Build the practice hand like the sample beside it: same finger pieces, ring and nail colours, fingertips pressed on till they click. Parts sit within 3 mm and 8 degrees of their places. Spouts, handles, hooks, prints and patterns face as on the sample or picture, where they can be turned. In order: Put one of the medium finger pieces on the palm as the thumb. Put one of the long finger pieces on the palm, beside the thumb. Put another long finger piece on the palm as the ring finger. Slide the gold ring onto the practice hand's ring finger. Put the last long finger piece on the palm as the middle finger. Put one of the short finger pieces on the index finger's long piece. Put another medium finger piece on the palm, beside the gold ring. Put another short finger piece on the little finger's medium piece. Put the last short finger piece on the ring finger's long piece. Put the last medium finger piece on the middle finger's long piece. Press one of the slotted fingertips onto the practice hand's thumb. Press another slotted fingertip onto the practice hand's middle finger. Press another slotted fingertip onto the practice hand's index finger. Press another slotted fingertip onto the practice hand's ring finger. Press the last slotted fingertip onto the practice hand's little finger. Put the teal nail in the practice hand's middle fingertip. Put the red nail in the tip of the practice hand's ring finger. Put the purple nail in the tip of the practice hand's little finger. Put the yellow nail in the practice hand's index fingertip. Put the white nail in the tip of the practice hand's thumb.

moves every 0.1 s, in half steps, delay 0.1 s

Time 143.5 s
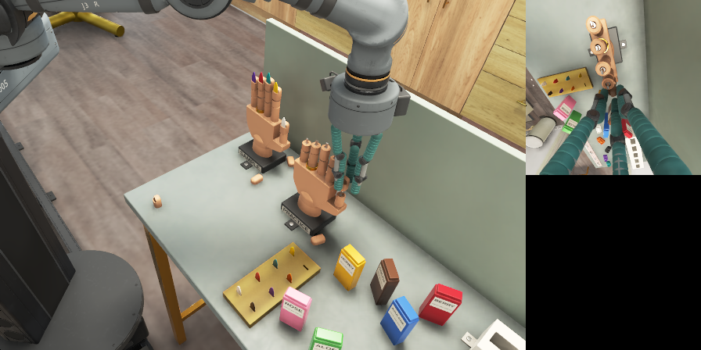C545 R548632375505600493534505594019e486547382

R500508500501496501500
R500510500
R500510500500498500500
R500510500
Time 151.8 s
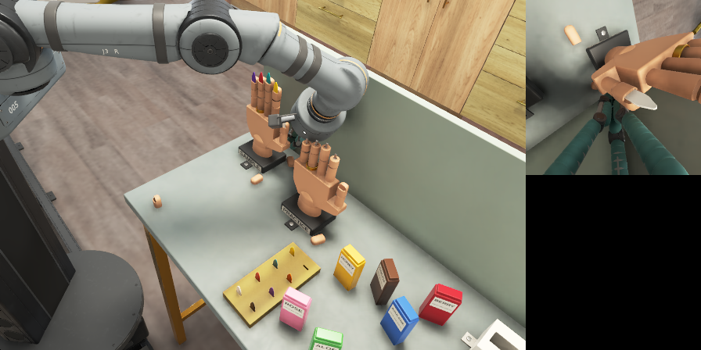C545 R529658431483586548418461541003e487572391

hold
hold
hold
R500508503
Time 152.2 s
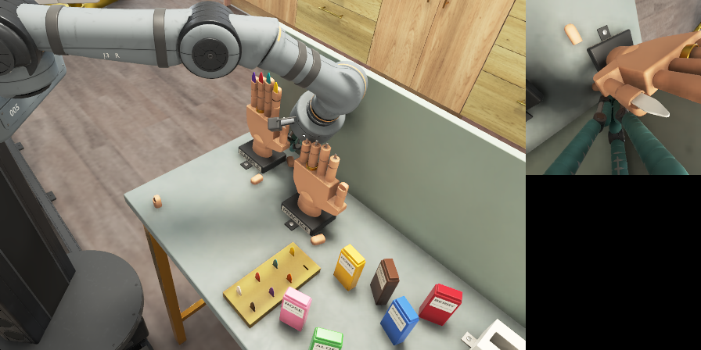C545 R529659431483586548418461541003e487574391

R498514507501500501500
R497518508503500503500
R497520508
R498518507501500501500
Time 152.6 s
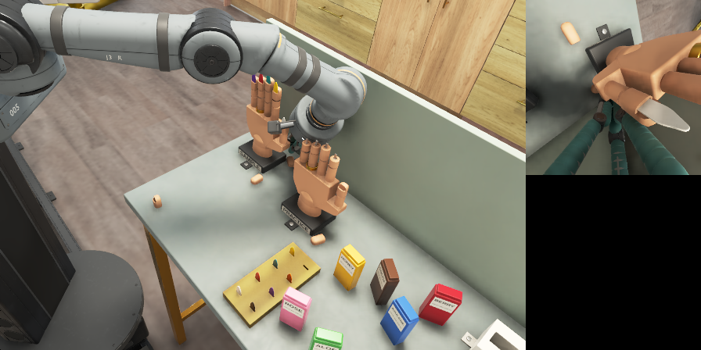C545 R528662433482585549418459541003e487576392

R498512507
R500508506
hold
hold
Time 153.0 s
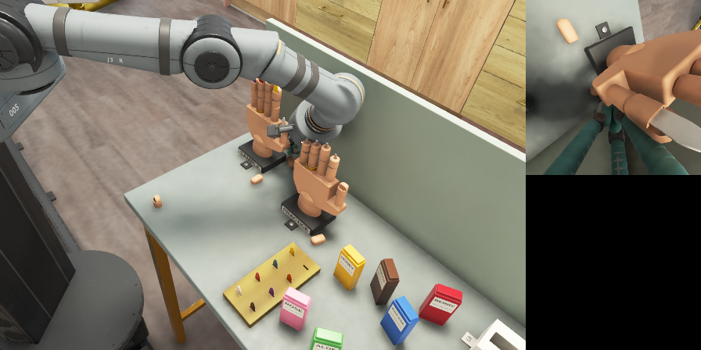C545 R528664434482585550418459541003e487579393

hold
R497500503501494501500
R496500501503488497500
R497502500503486494500
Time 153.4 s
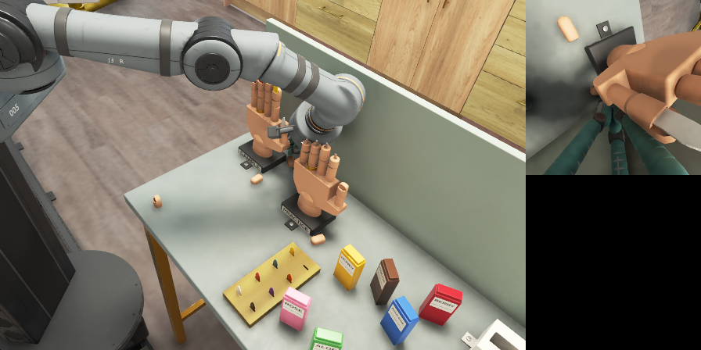C545 R528664434481584550417459538003e487580393

R497500497504488496500
R499500499503492497500
hold
hold
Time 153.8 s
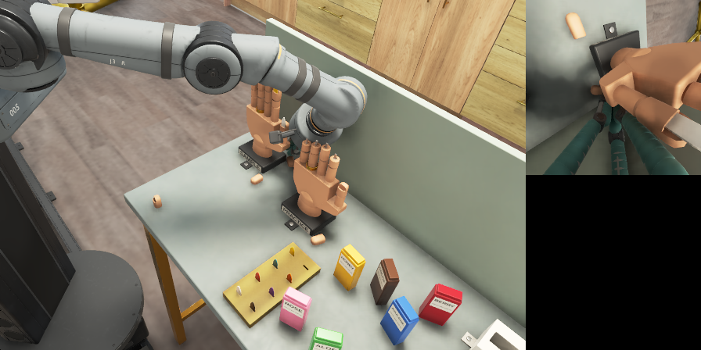C545 R528665434480584551413461530003e488582393

hold
hold
R500504500
R500506500
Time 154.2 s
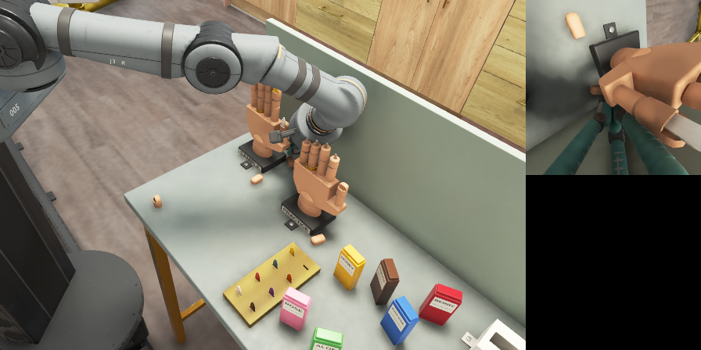C545 R528665434480584551413461530003e488582393

R500506500
R500504500
R500506500
R500508500499500501500
R500500500
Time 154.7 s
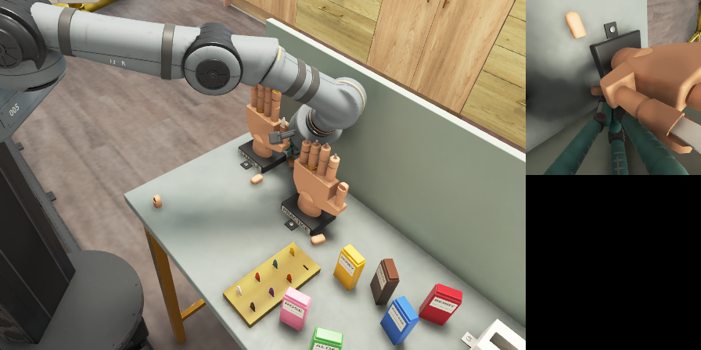C545 R528665434480584551413461530003e488583393

R500500500500500500500
hold
hold
hold
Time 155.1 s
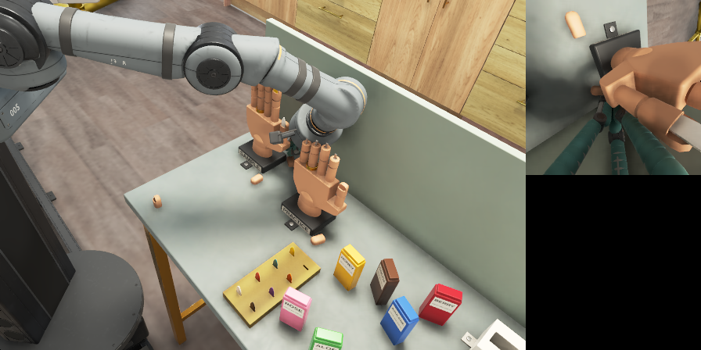C545 R528665434480584551413461530003e488583393

hold
hold
hold
hold
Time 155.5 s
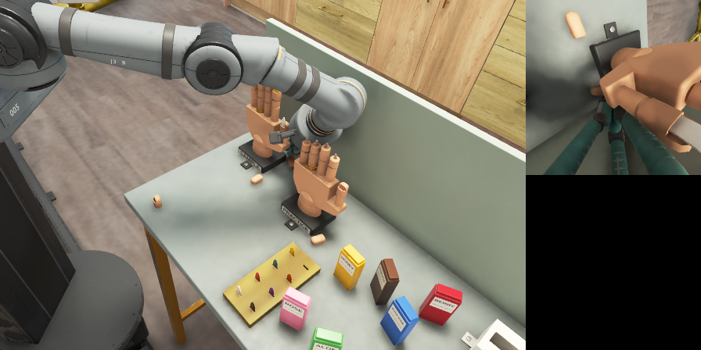C545 R528665434480584551413461530003e488583393

hold
R500502500
R500504497497500500500
R503504494496500498500
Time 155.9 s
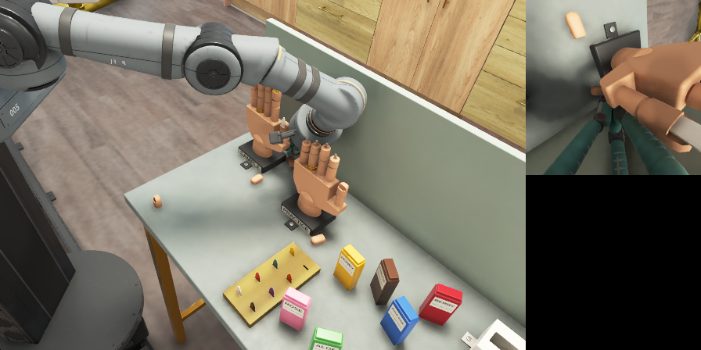C545 R528665434480584551413461530003e488583393

R505504493494500497500
R506504489493500495500
R506504486492500497500
R506504486493500498500
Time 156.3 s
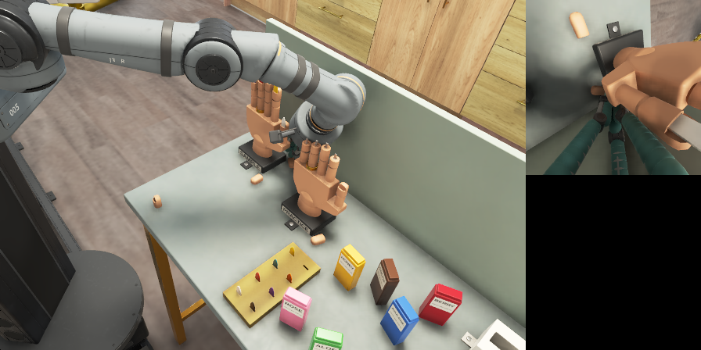C545 R529665433482586548412464532003e487580393

R506504489493500498500
R506504489494500497500
R506504489496498498500
R505504487496498498500
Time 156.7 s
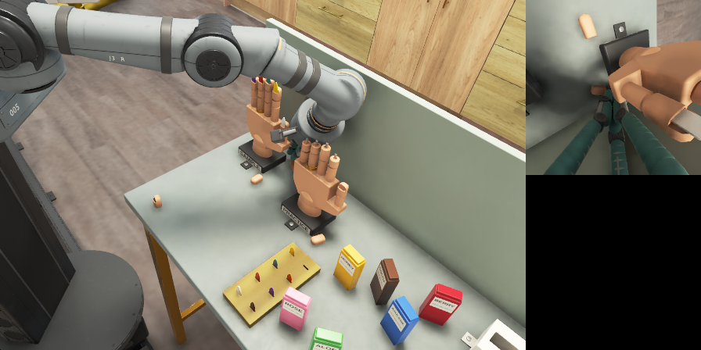C545 R530665430483588544412467534003e488579394

R505504490494498500500
R505504487494496500500
R505504487494496497500
R505504487492494494500
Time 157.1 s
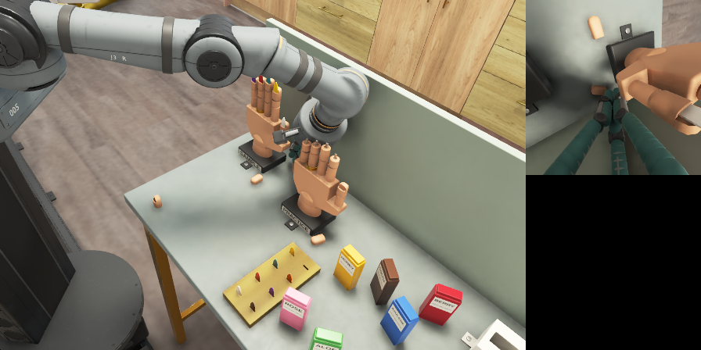C545 R531665428482590541411468533003e488580395

R503504486490492495500
R502504487489490494500
R503504489489488491500
R503504486491488490500
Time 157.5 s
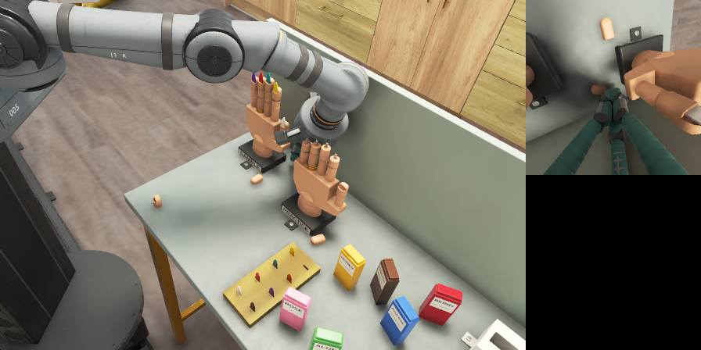C545 R532666425484593533408474530003e488577395

R502504485491486490500
R502504487491484490500
R502504490491486490500
R502504490493490493500
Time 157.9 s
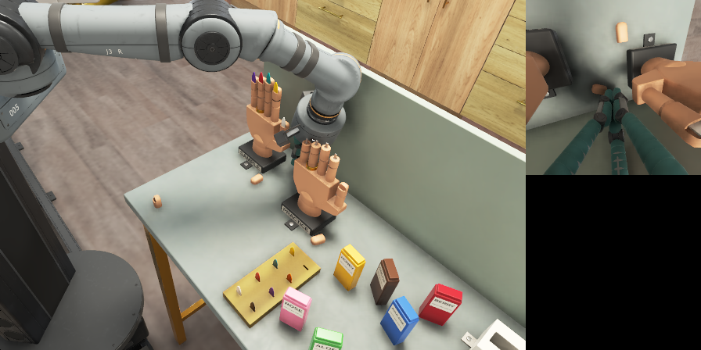C545 R532666423489596525404483521003e486573396

R502504493494494497500
hold
R500502503
hold
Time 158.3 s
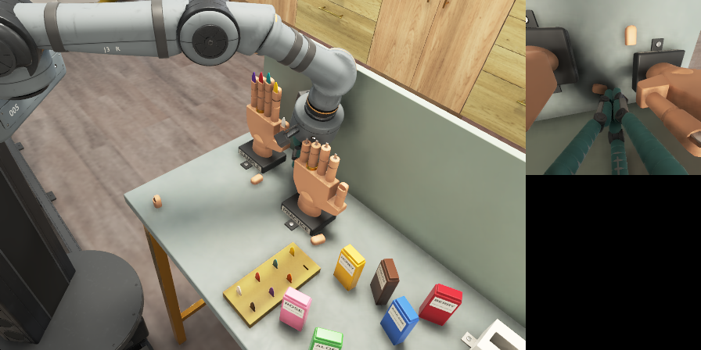C545 R532666421491598520402488517003e486571397

R500500500
R500490497
R503482492496502498500
R508484479485508495500
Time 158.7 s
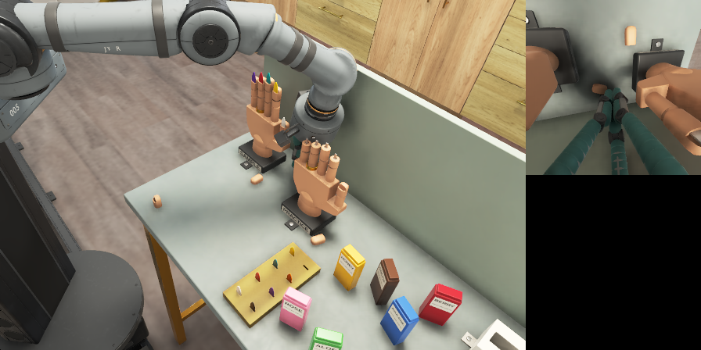C545 R532665421491597520402487517003e485571396

R510490469478510493528
R510494472480508494500
R506498480487506495500
R505500490
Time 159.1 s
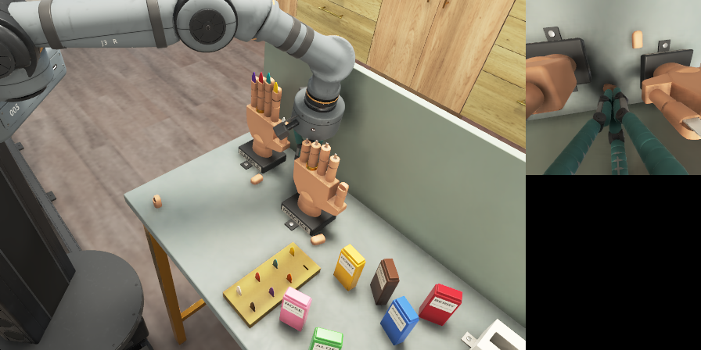C545 R534663416496600508403494524007e484566398

hold
hold
hold
hold
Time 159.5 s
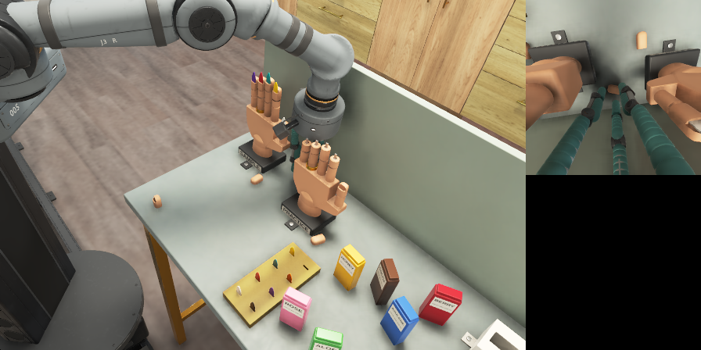C545 R535663414497600506403496525031e484566398

hold
hold
R500512500500496500500
R501526501500492500500
R501530501
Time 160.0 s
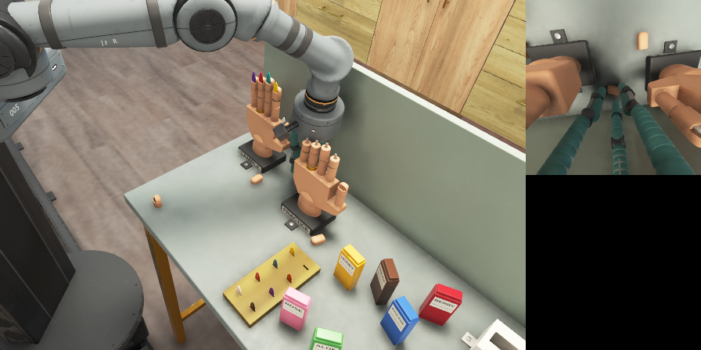C545 R535664414497600506403496523031e484566398

R500526500499498499500
R500514500
hold
R501500499500500500500
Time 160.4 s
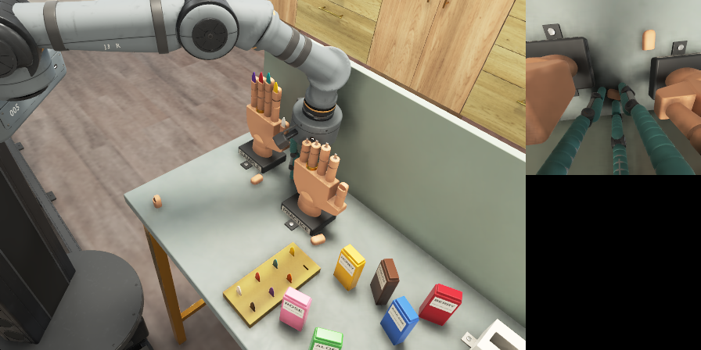C545 R535669415497600505402496521031e485570399

R500500500500500500484
hold
hold
hold
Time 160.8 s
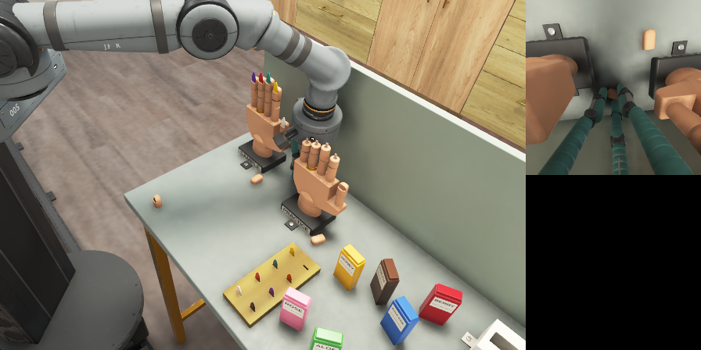C545 R535669415497600505402496521021e485570399

hold
hold
R500500500500500500492
hold
hold
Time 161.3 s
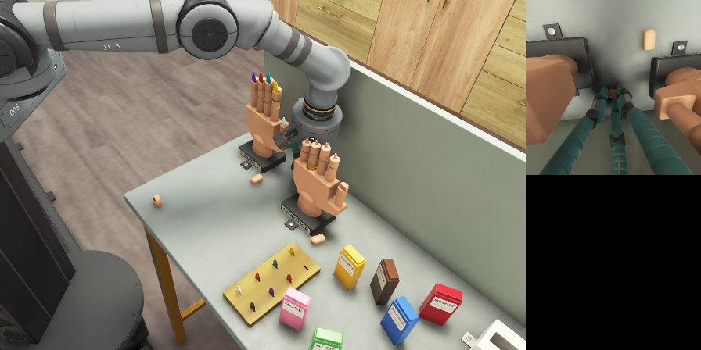C545 R535669415497600505402496521020e485570399

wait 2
R500484500
R501466499
R500448497
R499436499
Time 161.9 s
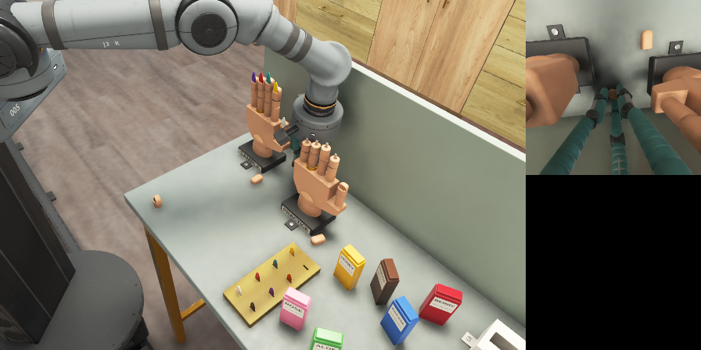C545 R535665415498600505402497521020e484567399

R499432501499500501500e492458500
R497432500e490462498
R493432495494498500500
R486434491492498497500
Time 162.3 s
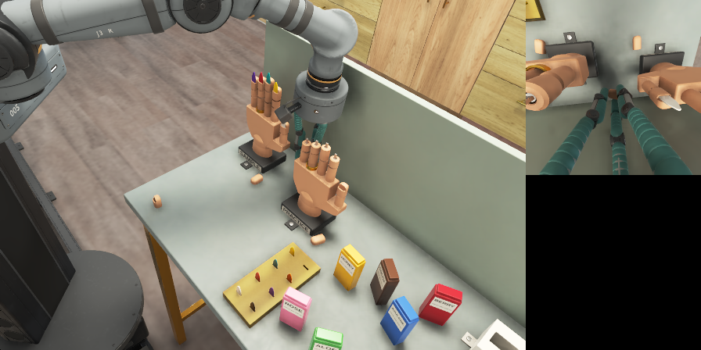C545 R535651414498600505402497521020e482558398

R468448483492498497500
R452466474494496500500
R436488466497494500500
R431504460496492498500
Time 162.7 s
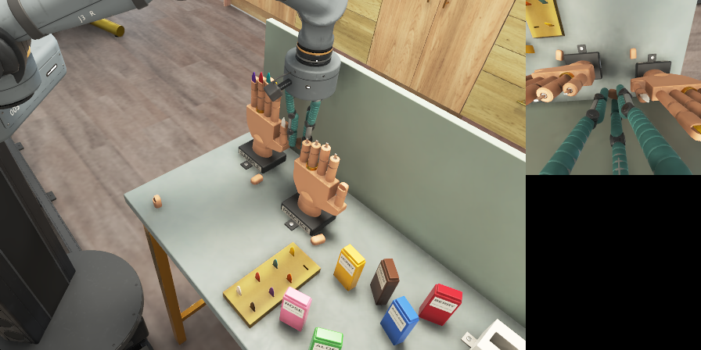C545 R529639411500600499402501519020e475545396

R437516455485490489500
R447524451472486482500
R462528456464484476500
R478528461459486473500e449516530
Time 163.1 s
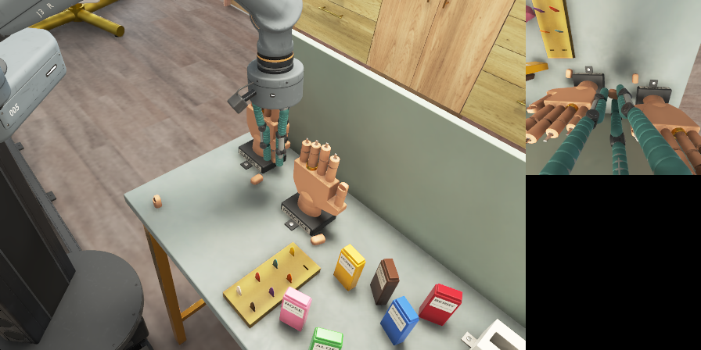C545 R515642401509599489401510510020e462538391

R489528467456488473500
R494528467456488473500
R497528467456488473500
R497528467454488471500
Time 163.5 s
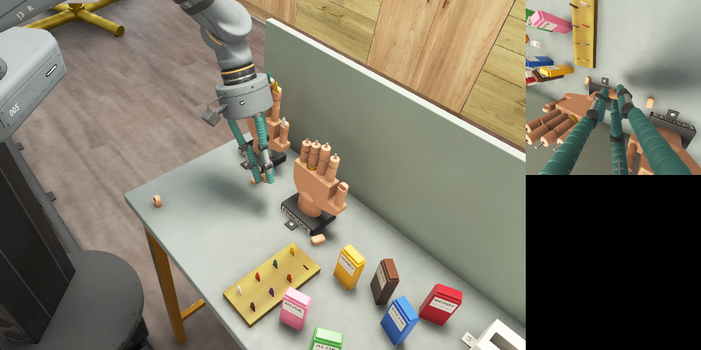C545 R511648393531587462405531494020e452543399

R497528467453490473500
R497530470454490474500
R498532474459492476500
R497534476461494479500
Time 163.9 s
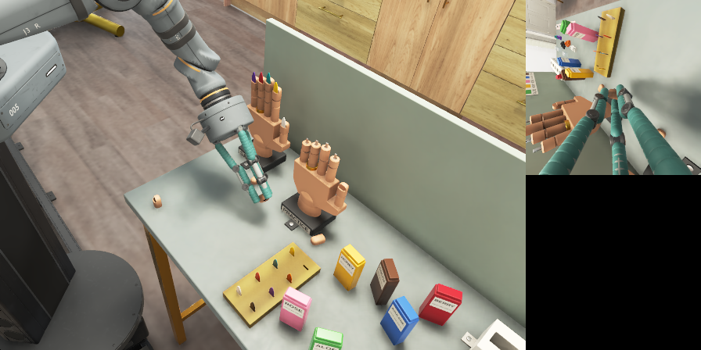C545 R510655387550563440414543473020e448560409

R497536481470496485500
R498536486478496488500e499580517
R498530491488498492500
R499524496
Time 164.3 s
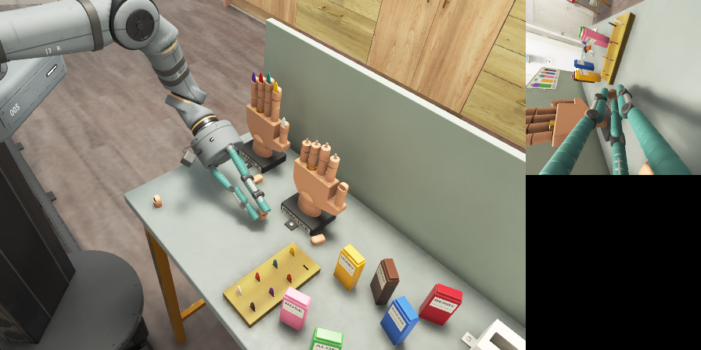C545 R510662383559541430420545460020e448579416

hold
R500504500
hold
hold
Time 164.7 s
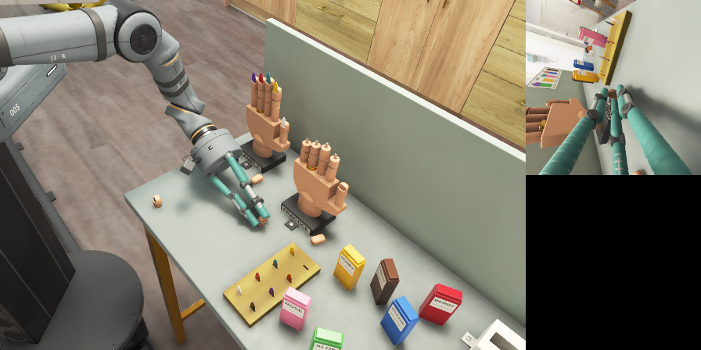C545 R510666382559539429421546459020e448583417

hold
R500504500
R500506500
R500506500
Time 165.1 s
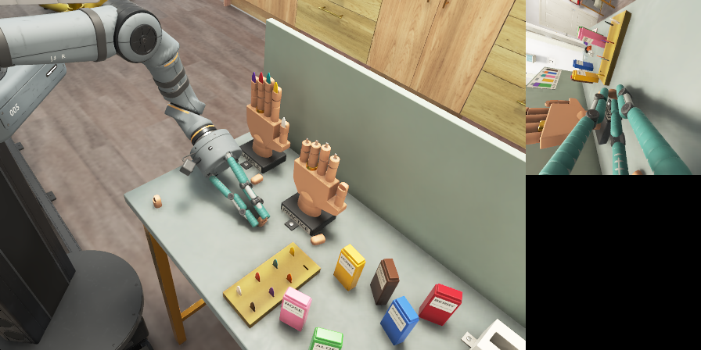C545 R510666382559539429421546459020e448584417

R500506500
R500506500
R500506500
R500508500
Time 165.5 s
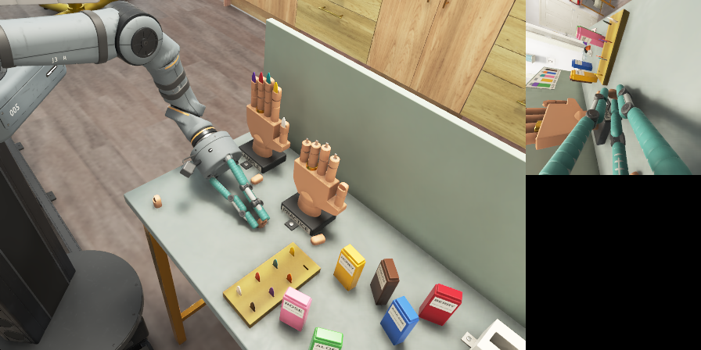C545 R510667382559539429421546459020e449585417

R500500500
hold
hold
hold
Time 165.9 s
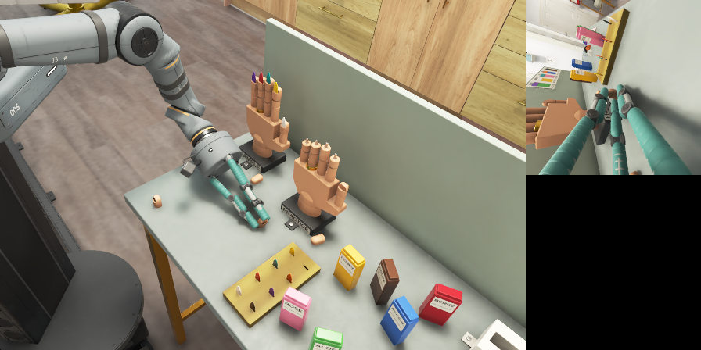C545 R510667382559539430421546459020e449585417

hold
hold
R500500500500500500510
R500500500500500500506
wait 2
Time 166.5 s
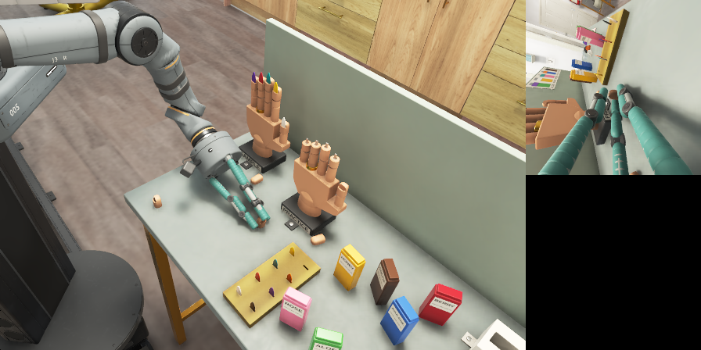C545 R510667382559539430421546459026e449585417

hold
hold
R500482500
R500464500501500501500
R501448499508502503500
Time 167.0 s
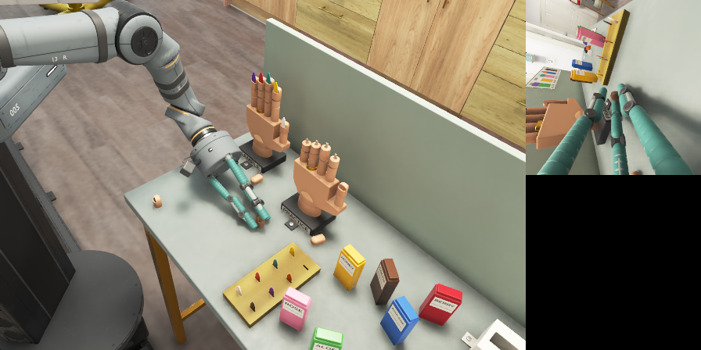C545 R510666382559539429421546459026e449584417

R501442499520504506500
R503456497535508511500
R502474496545512516504
R503486497547514519500
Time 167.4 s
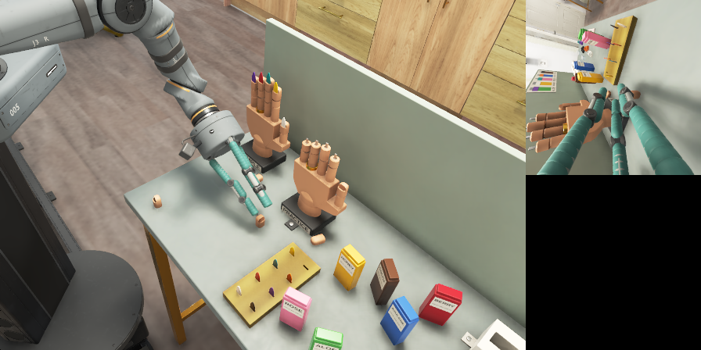C545 R510655382555552435418547468026e448565411

R501494499547516519500
R501498499547518522500
R501498499547518522500
R503498500546520523500
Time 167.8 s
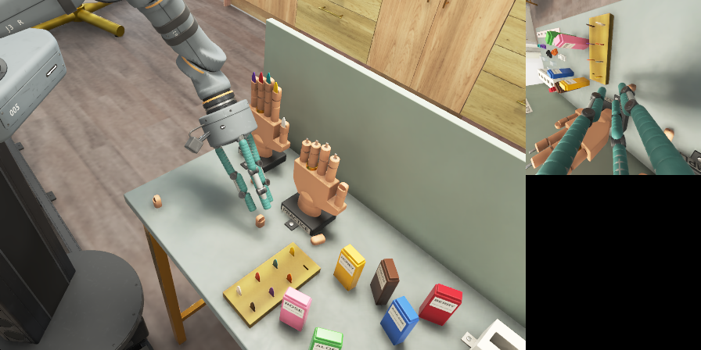C545 R510653381539579452409541494030e450548397

R500500500546520526500
R501502501544520527500e546474441
R501504501541522527500
R501510501539520527500
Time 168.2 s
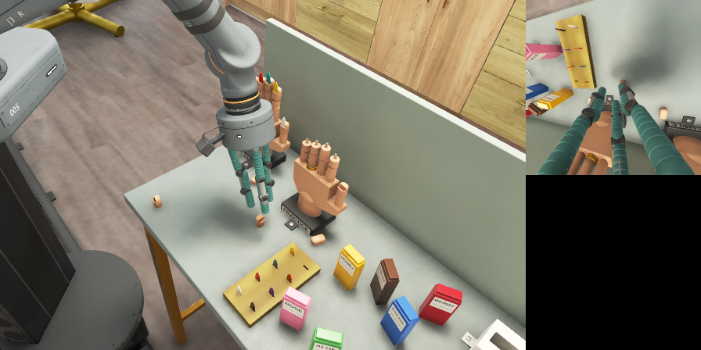C545 R510653381517596478404522519030e458539384

R500516503533516524500
R501522504521510514500
R500520503
R499512501
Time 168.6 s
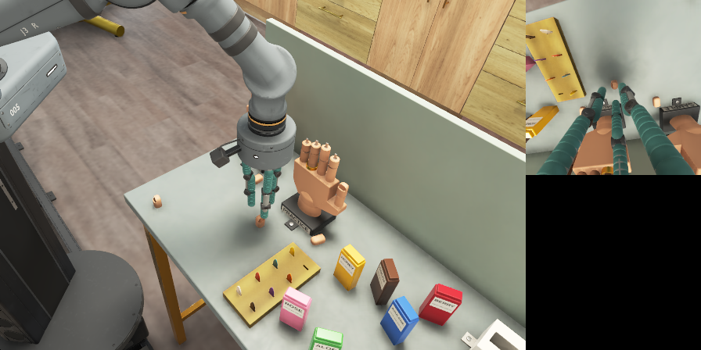C545 R510656381500600499406500534030e466542376

hold
hold
R499502499
hold
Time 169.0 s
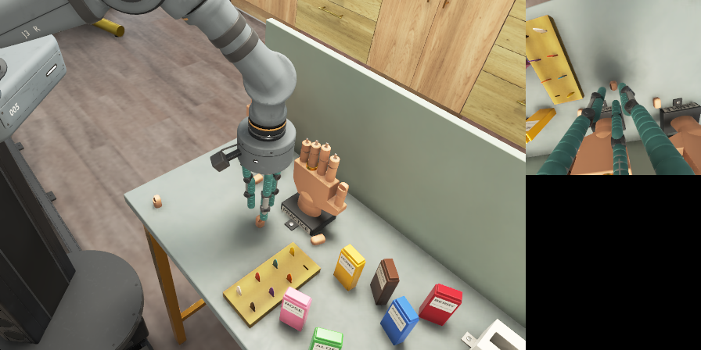C545 R510657381500600499406500534030e467543376

hold
hold
R500496500500518500500
R500492500500538500500
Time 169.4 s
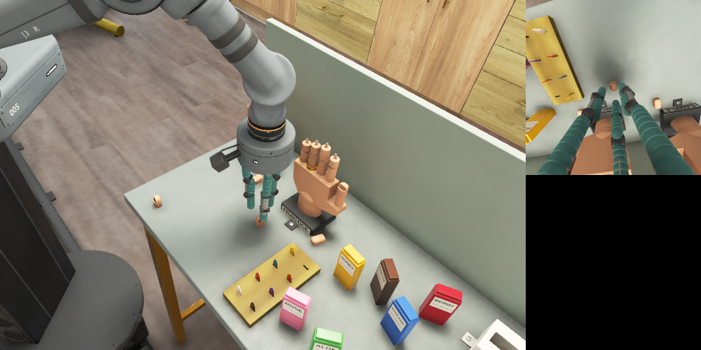C545 R510657381500600499407500536030e467543376

R497492500500550500500
R497496500500552500500
R500504500500542500500
R500510500500526500500
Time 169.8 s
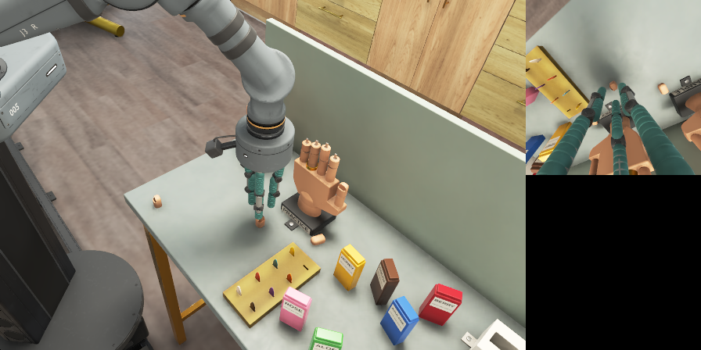C545 R509656381500600499425500566030e466542376

R500508500500512500500
R500502500500504500500
R500500500
hold
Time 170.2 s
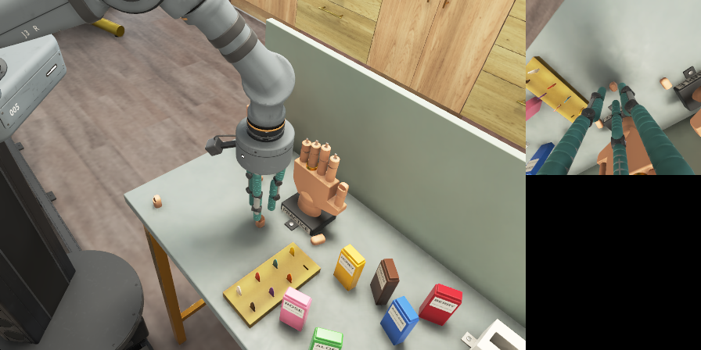C545 R509657381500600499431500573030e467543376

hold
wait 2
R500500500500480500500
R503500500500462500500
R504502499500452500500
